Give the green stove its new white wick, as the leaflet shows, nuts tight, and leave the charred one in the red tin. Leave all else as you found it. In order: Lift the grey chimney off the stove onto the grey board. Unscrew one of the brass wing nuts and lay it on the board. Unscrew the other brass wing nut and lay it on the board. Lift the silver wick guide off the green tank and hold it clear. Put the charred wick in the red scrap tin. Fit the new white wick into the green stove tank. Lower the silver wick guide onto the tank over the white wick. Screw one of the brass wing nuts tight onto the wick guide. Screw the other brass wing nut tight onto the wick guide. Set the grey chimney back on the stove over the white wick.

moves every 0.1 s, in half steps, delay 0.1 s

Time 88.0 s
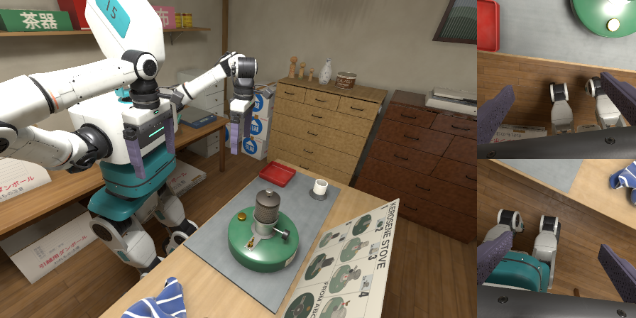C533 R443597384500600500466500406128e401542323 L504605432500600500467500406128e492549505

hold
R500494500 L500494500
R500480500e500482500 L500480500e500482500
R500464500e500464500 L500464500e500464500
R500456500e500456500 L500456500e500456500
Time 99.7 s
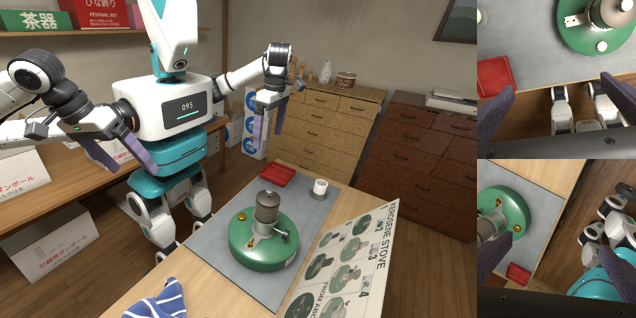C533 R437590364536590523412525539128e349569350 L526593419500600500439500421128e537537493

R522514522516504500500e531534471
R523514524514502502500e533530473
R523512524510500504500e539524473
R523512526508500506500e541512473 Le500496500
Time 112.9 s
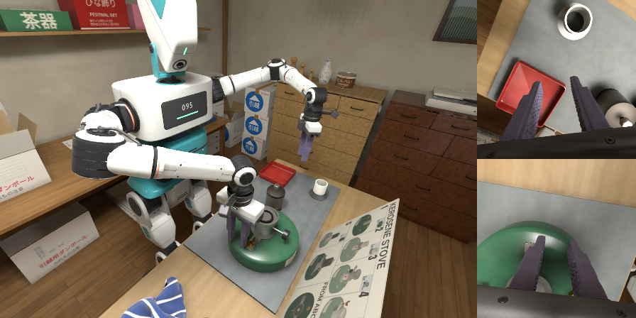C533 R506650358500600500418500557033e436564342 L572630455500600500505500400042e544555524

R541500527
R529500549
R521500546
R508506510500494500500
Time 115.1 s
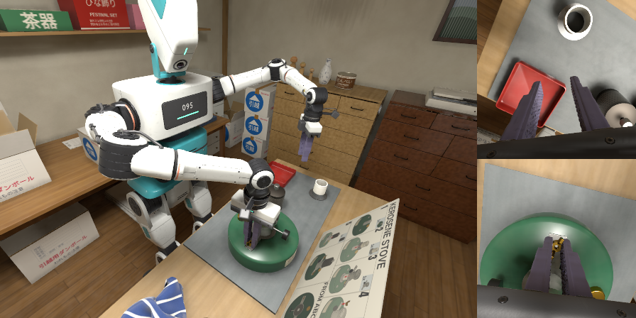C533 R514652359500600500409500541013e442566345 L572630455500600500505500400042e544555524

R500494502500394500500
R500494502500400500500
R500500500500438500500
R500502500502478500500
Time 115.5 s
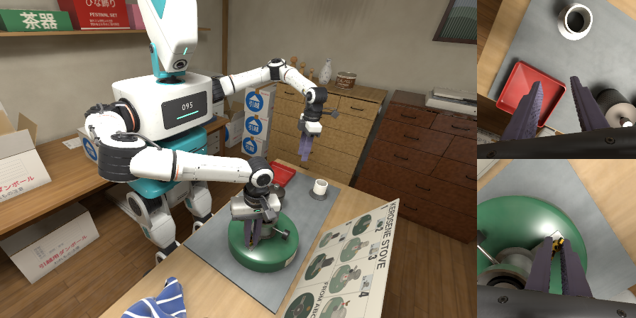C533 R514651359500600500402500479013e442567345 L572630455500600500505500400042e544555524

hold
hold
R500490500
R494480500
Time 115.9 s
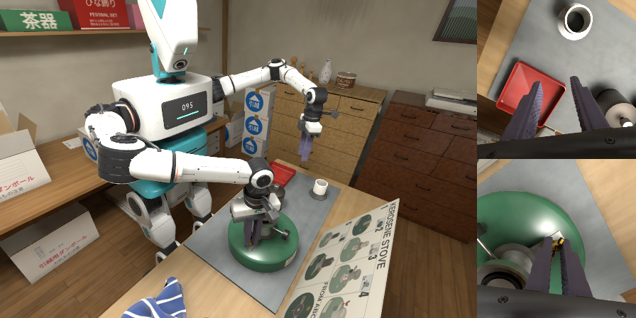C533 R514650359500600500403500475013e442567344 L572630455500600500505500400042e544555524

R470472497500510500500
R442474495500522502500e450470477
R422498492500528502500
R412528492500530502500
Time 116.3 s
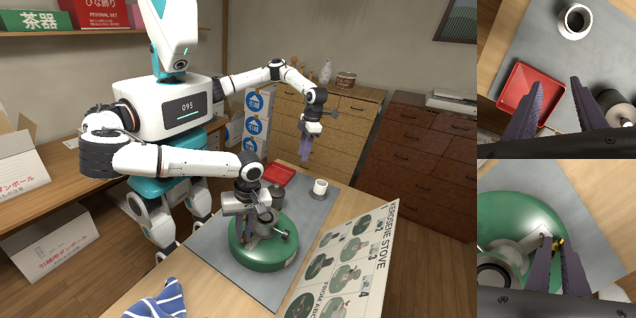C533 R503646359500600500401500488014e432563340 L572630455500600500505500400042e544556524

R422558494500530500500
R440574495500530500500
R466580497502528502500
R488576500502524502500
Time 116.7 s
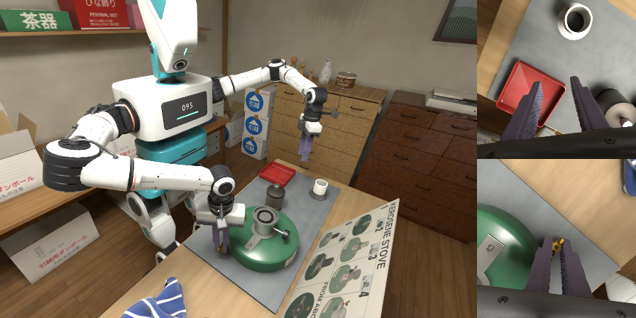C533 R490661357500600500401500510013e423568335 L572630455500600500505500400042e544556525

R500556500
R502534500
R500516500
R500504500
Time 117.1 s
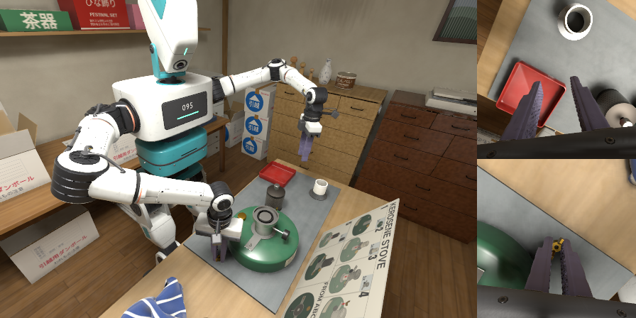C533 R490670358500600500401499516013e424572335 L572630455500600500505500400042e544556524

hold
hold
R500502500500502500521
hold
hold
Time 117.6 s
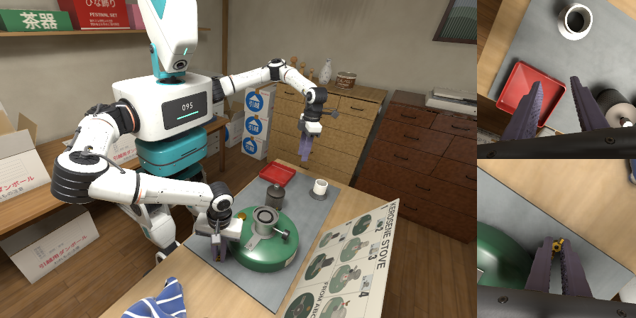C533 R490670358500600500401500517013e424573335 L572630455500600500505500400042e544556524

hold
hold
hold
R500486500
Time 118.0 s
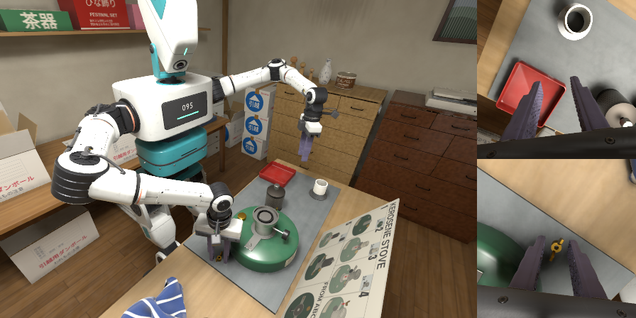C533 R490670358500600500401500517034e424573335 L572630455500600500505500400042e544556524

R500464500e494476500
R502438500500502500500e488462500
R502414502500508500500
R512404508500514500500
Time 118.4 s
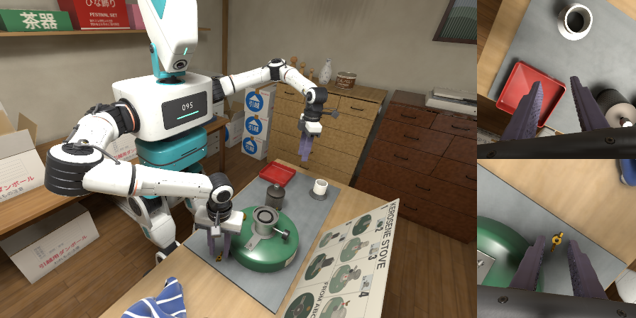C533 R490660358500600500402500518034e423568335 L572630455500600500505500400042e544555524

R530404523500516500500
R549414537500516502500
R563426545500516502500
R571440553500516500500e569468541
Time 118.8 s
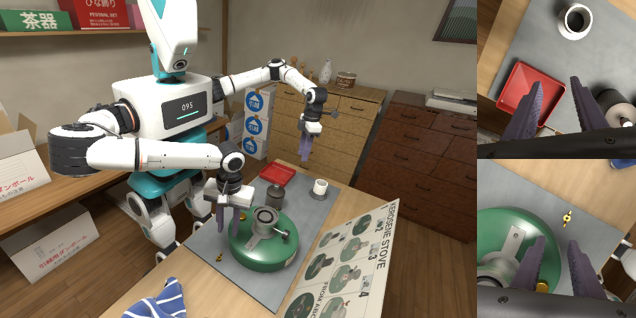C533 R500638365500600500405500531034e430558340 L572630455500600500505500400042e544555524

R577452558500516500500e573472550
R583464562500516500500
R585476564500516500500
R587492566500514498500
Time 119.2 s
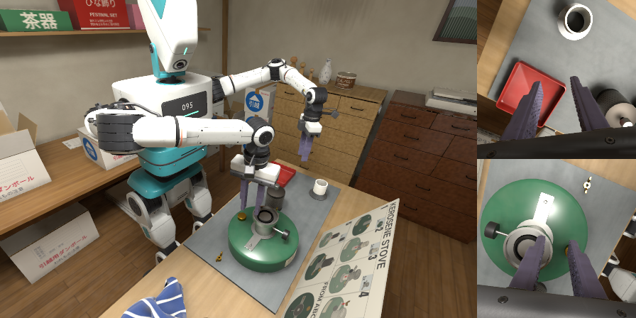C533 R517630378499600500410499543034e448554353 L572630455500600500505500400042e544555524

R587510564500514498500
R579534558500516498500
R567558547500516498500
R547570533500514498500
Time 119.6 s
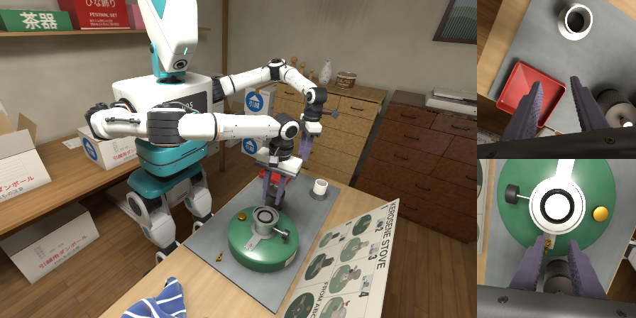C533 R534636391499600501415499553034e463561369 L572630455500600500505500400042e544555524

R524566514498510498500
R508546502498506498500
R504520500
hold
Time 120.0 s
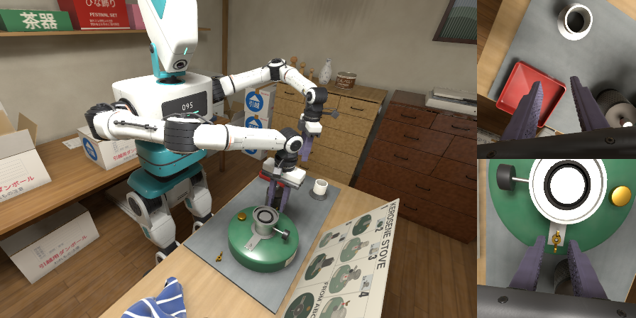C533 R537646393499600500418499557034e467567372 L572630455500600500505500400042e544555524

R500500500500500498500
hold
R500500498
R498506500
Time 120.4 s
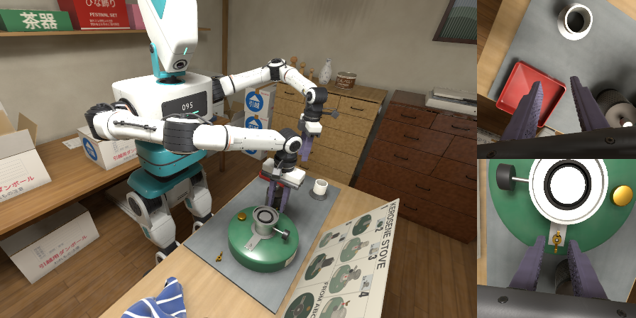C533 R537646393500600500418500557034e466567372 L572630455500600500505500400042e544555524

R492514504
R490522506
R496526502
R506522512
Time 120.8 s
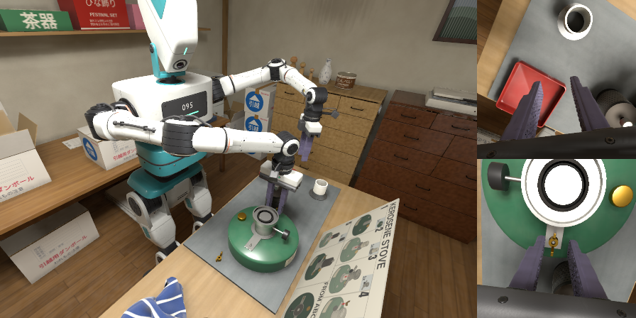C533 R536650394500600500418500557034e466568371 L572630455500600500505500400042e544555524

R519510530
R507502544
R473498545e496482496
R454498521e479468470
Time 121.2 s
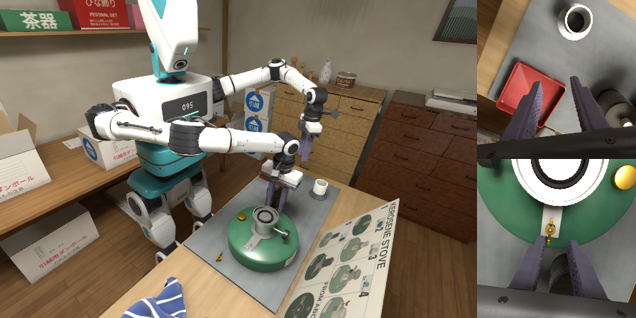C533 R537652401500600500418500557034e468570375 L572630455500600500505500400042e544555524

R452498489e473478457
R461498461e471488453
R469500451
R489500450
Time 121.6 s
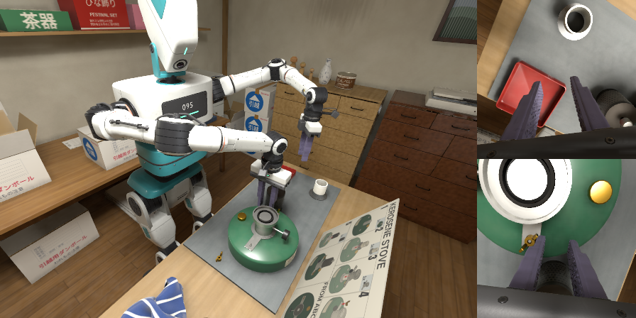C533 R528651397501600500418500557034e463565367 L572630455500600500505500400042e544555525

R527500455
R548500477
R546500511
R537500539
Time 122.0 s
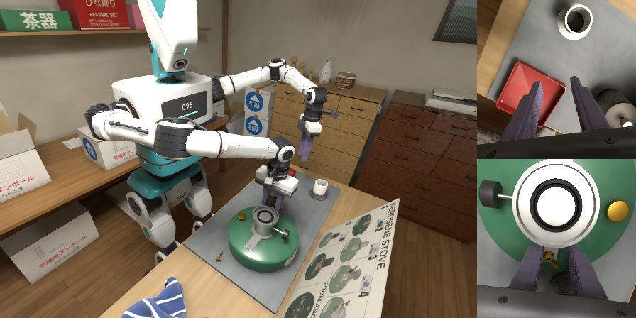C533 R533651390500600501418499557034e463567366 L572630455500600500505500400042e544555524

R533500549
R513500552
R473500545
R451498525
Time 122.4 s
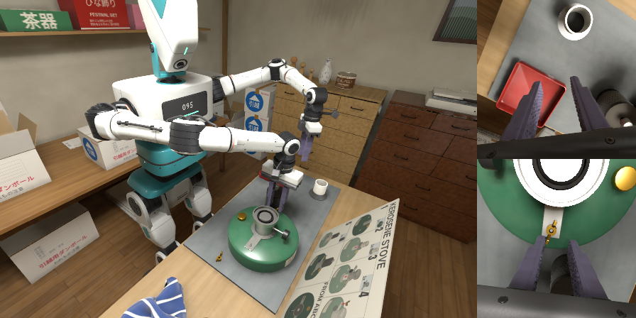C533 R537651400500600500418500557034e468569375 L572630455500600500505500400042e544555524

R452498491
R463500461
R469500449
R489500448
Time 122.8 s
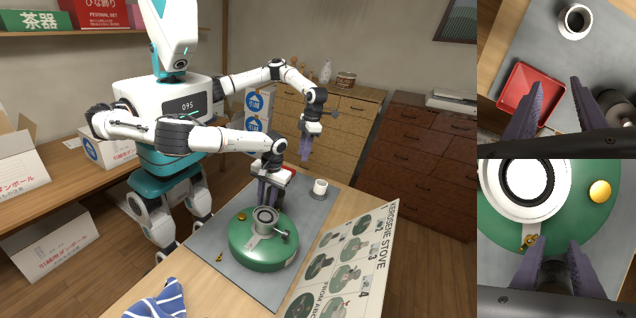C533 R528651398501600500418500557034e463565366 L572630455500600500505500400042e544555525

R527500455
R548500477
R548500509
R537500539
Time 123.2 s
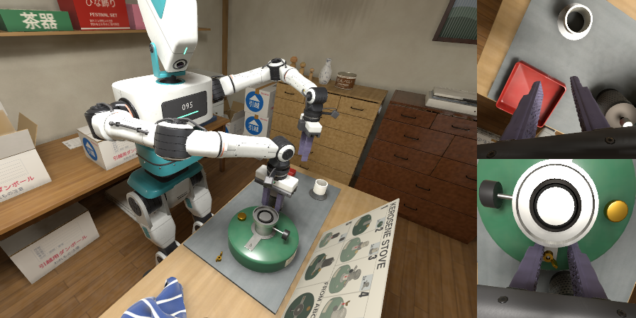C533 R533651390500600500418500557033e463567366 L572630455500600500505500400042e544555524

R533500551
R511500552
R473500545
R452498523e481470470
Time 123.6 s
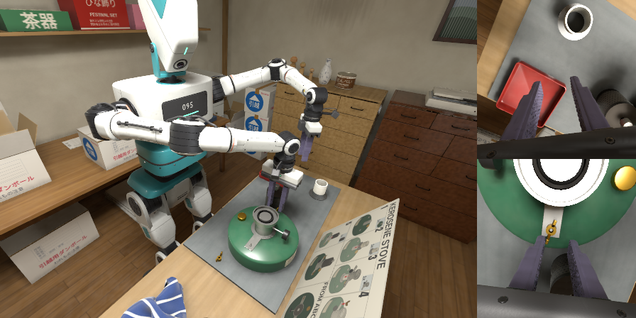C533 R537651400500600500418500557034e468569375 L572630455500600500505500400042e544555524

R452498491
R461498463
R469500451
R489500450
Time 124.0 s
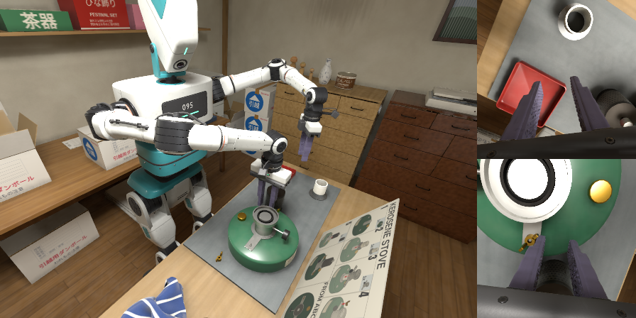C533 R528651398501600500418501557034e463564367 L572630455500600500505500400042e544555525

R527500455
R547500475
R546500509
R537500539
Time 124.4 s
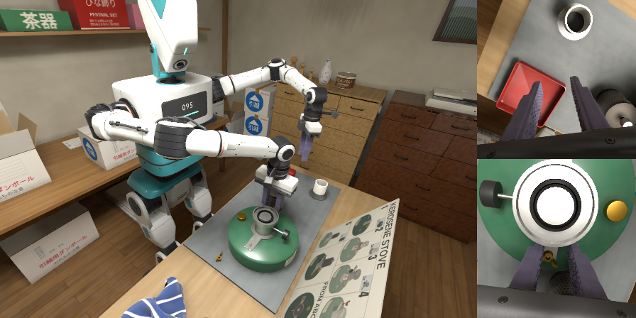C533 R534651391500600501418499557033e465567368 L572630455500600500505500400042e544555524

R533500549
R513500550
R475500545
R451500525
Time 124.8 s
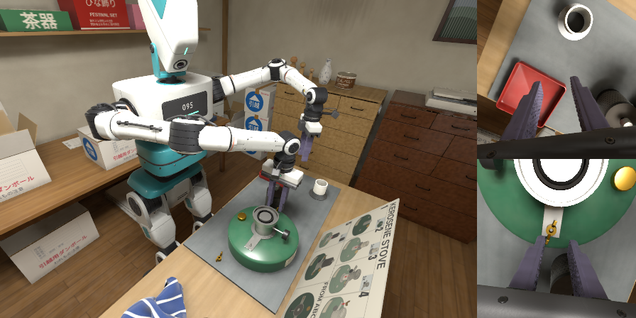C533 R536651401500600500418500557034e468568374 L572630455500600500505500400042e544555524

R452500489
R463500463
R469500451
R489500450
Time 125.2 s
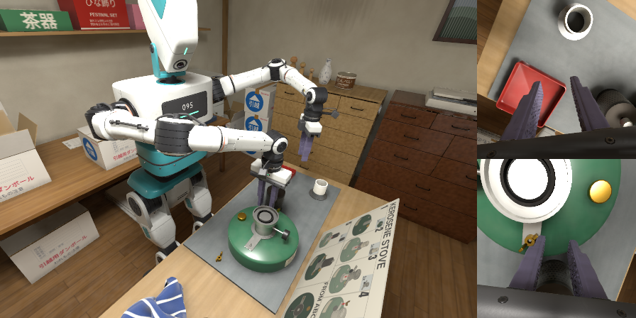C533 R528651398501600500418500557034e463565367 L572630455500600500505500400042e544555525

R527498455
R549500475
R546500509
R533500541
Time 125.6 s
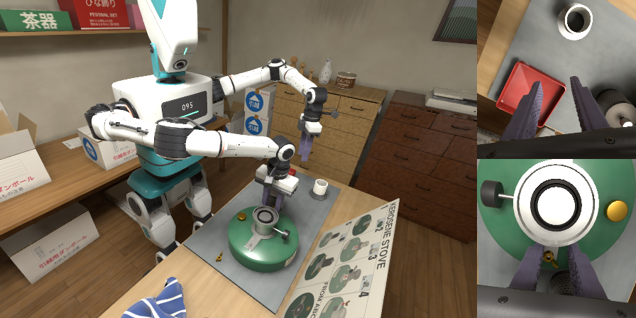C533 R534651391500600500418500557034e465568368 L572630455500600500505500400042e544555524

R525498553
R517502530500496498500
R502510486500492500500
R497510464500492500500
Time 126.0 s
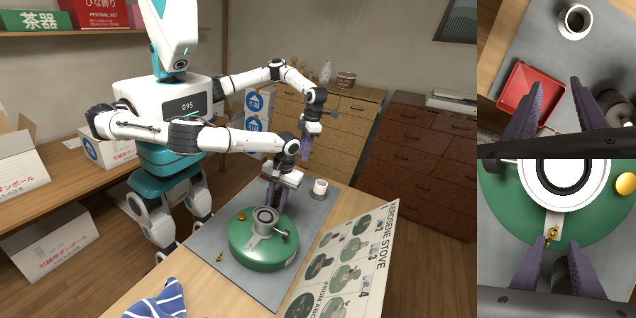C533 R538651396500600500416500555034e468569373 L572630456500600500505500400042e544555525

R496506478
hold
hold
hold
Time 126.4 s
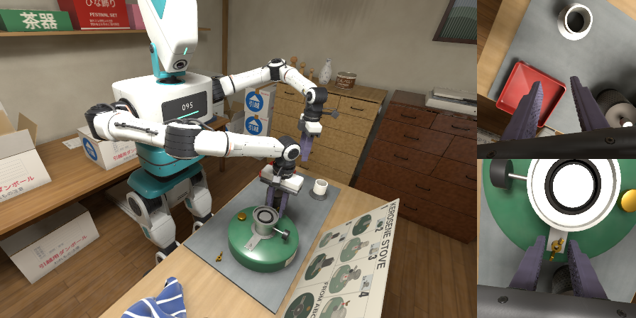C533 R537652393500600500416500554034e467570372 L572630455500600500505500400042e544555524

R500500500500500500466
hold
hold
hold
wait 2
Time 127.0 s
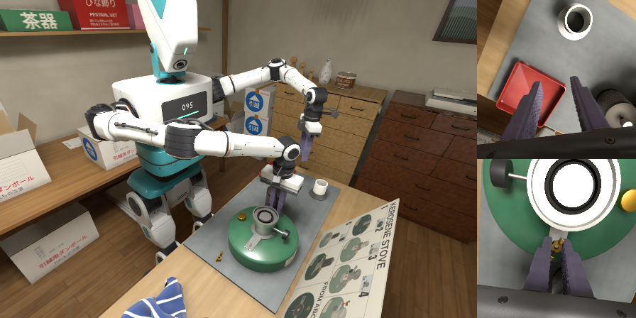C533 R537652393500600500416500554013e467570372 L572630455500600500505500400042e544555524

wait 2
R502498500
R502494500
R502494500500474500500
R502494500500432500500
R502494500500402498500e500498498
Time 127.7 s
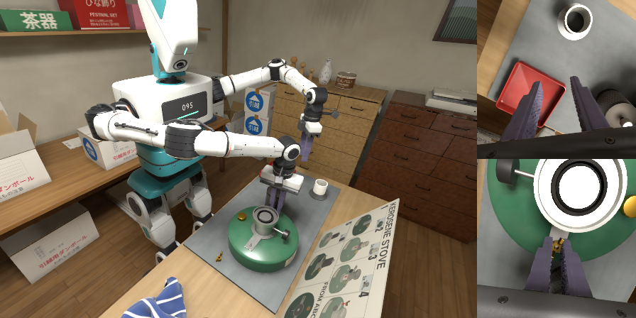C533 R537652393500600500409500541013e467570372 L572630455500600500505500400042e544555524

R500494500500392500500
R500496500500416500500
R500502500500460500500
hold
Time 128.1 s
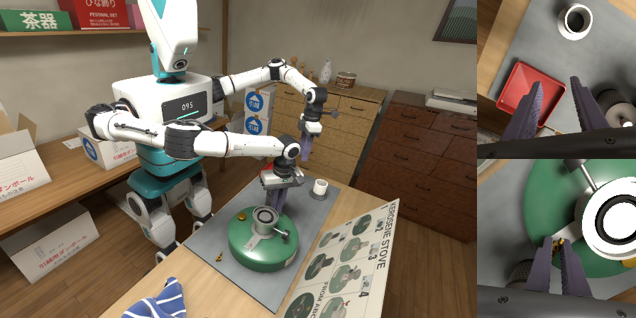C533 R537651393500600500403500475013e467571371 L572630455500600500505500400042e544555524

hold
R500490500
R496480502
R478474518500508500500
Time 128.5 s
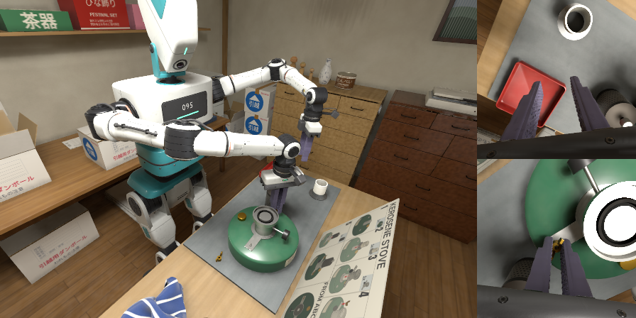C533 R537649393500600500403500475013e466569371 L572630455500600500505500400042e544555524

R455474537500518500500
R441486551500522502500
R433504559502524502500
R431524561502524502500
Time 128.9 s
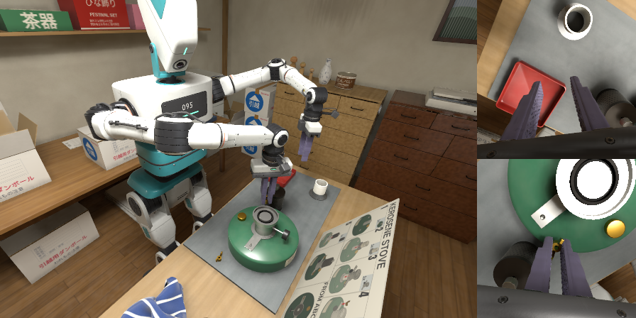C533 R525646404501600500401501490013e462563366 L572630455500600500505500400042e544555524

R433536557502524502500e494492494
R445554547502524502500
R459570535500524502500
R478576520500522500500
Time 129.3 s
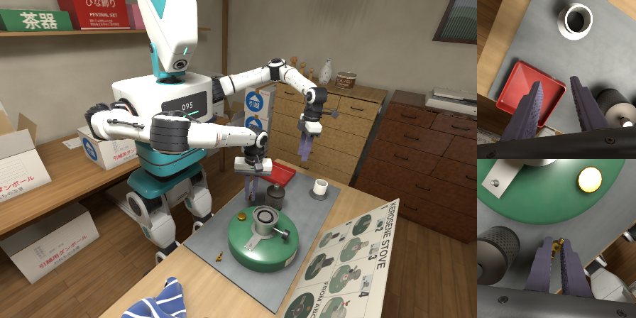C533 R513658414500600500400500508013e462565366 L572630455500600500505500400042e544555524

R494568508502516500500
R500550502502510500500
R500532498
R500516500
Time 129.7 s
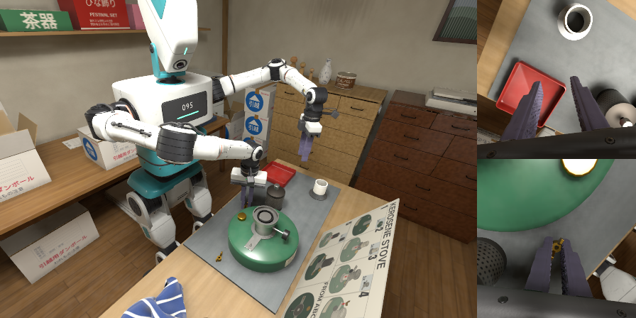C533 R512670415500600501401500517013e464571366 L572630455500600500505500400042e544555524

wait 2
R500500500500500500540
R500500500500500500540
R500500500500500500540
R500500500500500500540
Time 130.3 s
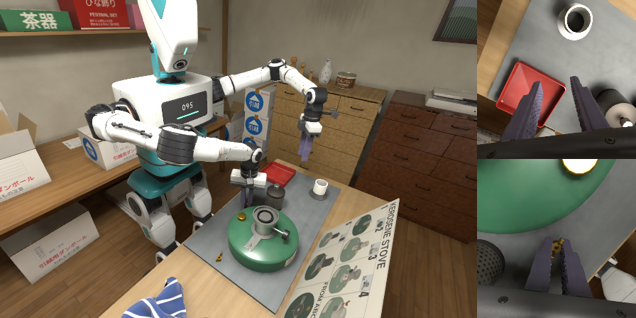C533 R512670415500600500401500516013e464571367 L572630455500600500505500400042e544555524

R500500500500500500540
R500500500500498500540
R500500500500498500540
R500500500500500500535
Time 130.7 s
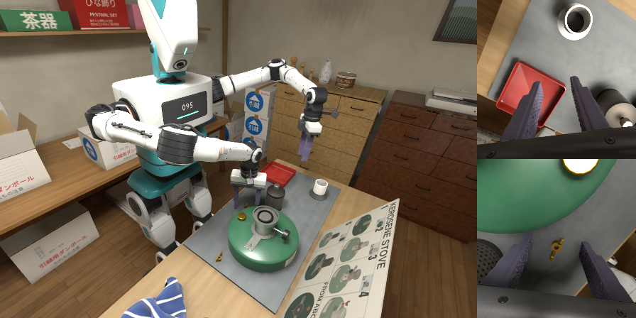C533 R512670415500600500401500516091e464571367 L572630455500600500505500400042e544555524

hold
hold
R500496500
R500476500
R500452500500502500500
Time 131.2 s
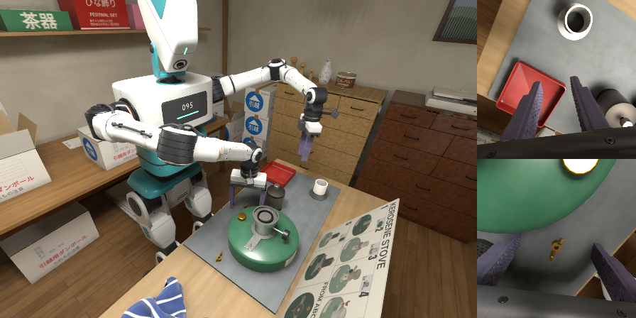C533 R512669415500600500401500516105e464570366 L572630455500600500505500400042e544555524

R500430500500508500500
R500416498500514500500
R502408494500518500500
R504406486500518500500e482446496
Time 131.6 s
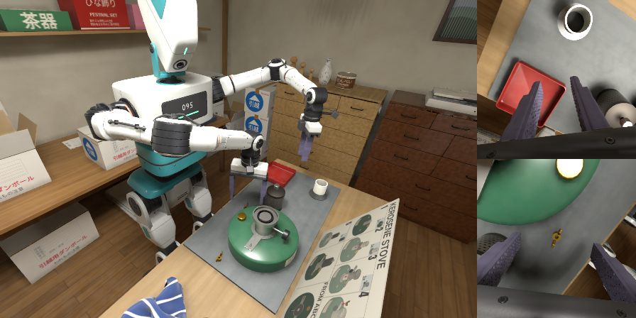C533 R513653415501600500403500523105e461560364 L572630455500600500505500400042e544555524

R511410470500518502500e478450494
R515420456500518502500
R521436438500518500500
R526452425500518500500
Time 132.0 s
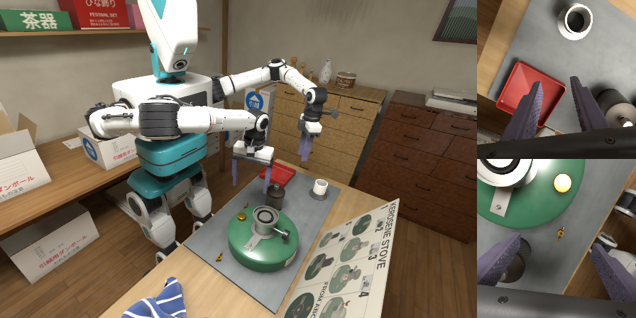C533 R515636409500600500406500535105e457553363 L572630455500600500505500400042e544555524

R530474415500518500500
R532492411500518500500
R530512413498518500500
R528522419498518500500
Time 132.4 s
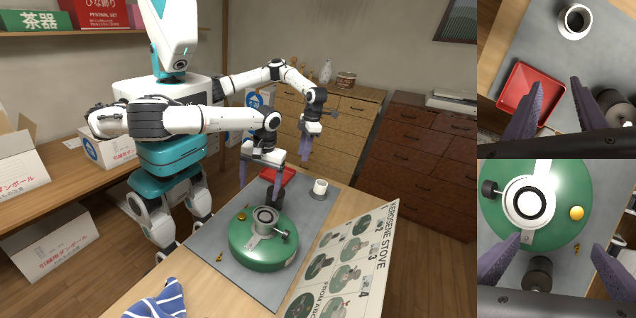C533 R522630388500600501413500549105e453554358 L572630455500600500505500400042e544555524

R521526438500514500500
R513526460500510500500
R506516482
R502506496
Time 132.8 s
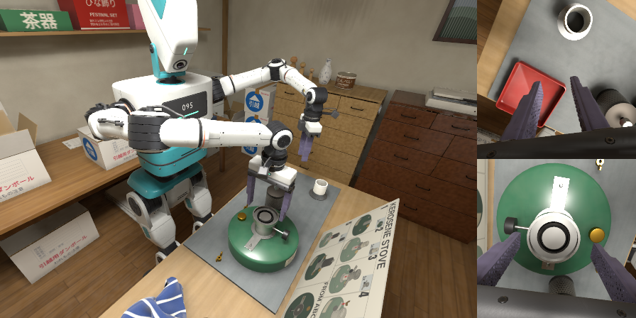C533 R525634377500600501418499557105e453558357 L572630455500600500505500400042e544555524

R502500500
hold
R500502500
R500516500
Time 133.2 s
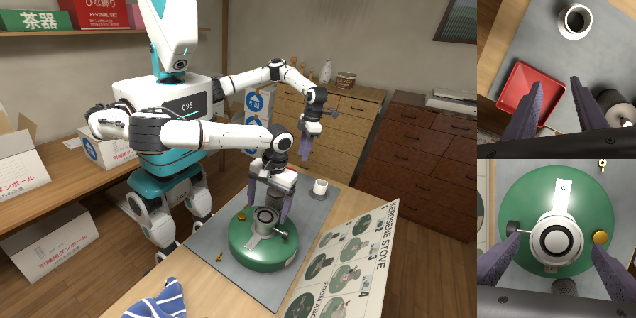C533 R526635376500600500418500557105e454558357 L572630455500600500505500400042e544555524

R500528500
R502530502
R502524502
R500512500
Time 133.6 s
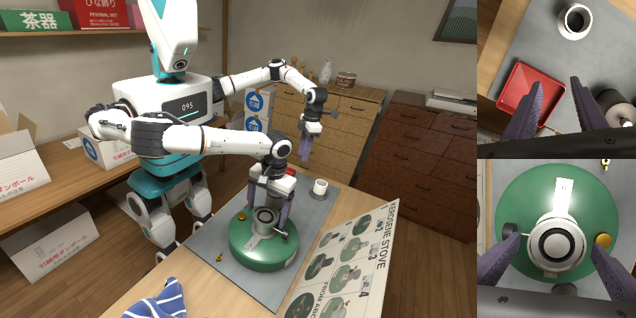C533 R526641376500600500418500557105e454560357 L572630455500600500505500400042e544555524

hold
R500500500
hold
R500500500500500500471 L500500500500500500533
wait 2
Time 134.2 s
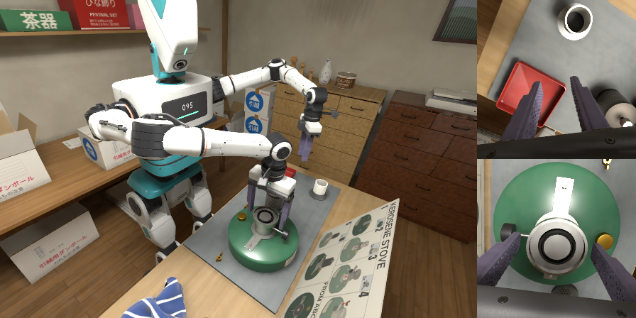C533 R526642376500600500418500557105e454561357 L572630455500600500505500400042e544555524

hold
hold
hold
R500496500 L498500496
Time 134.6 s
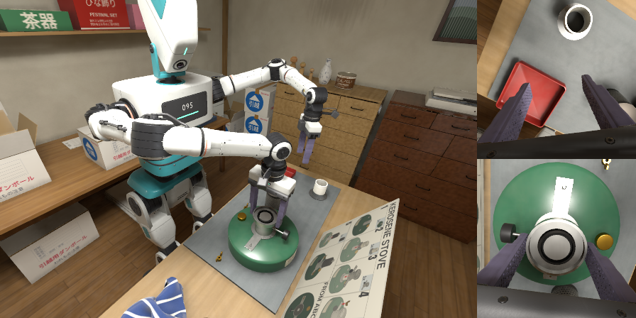C533 R526642376500600500418500557083e454561357 L572630455500600500505500400075e544555524

R500482500500500500490 L488500480
R500462500 L475500457
R500446500 L461500435
R500440500e496466508 L452500419
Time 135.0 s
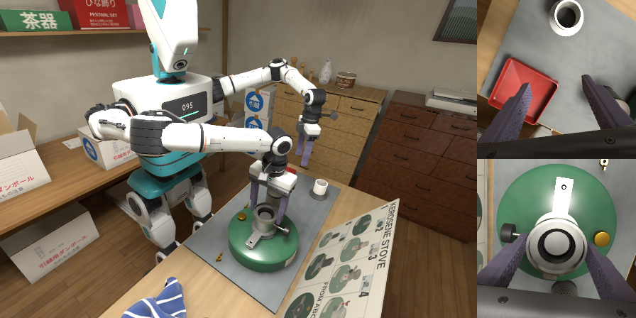C533 R526636376500600500418500557083e454560357 L568630449500600500505500400075e544555521

R500438500 L448500411
R496438496 L446502409
R481440472 L446502409e496488418
R463446443 L446502409e490488416
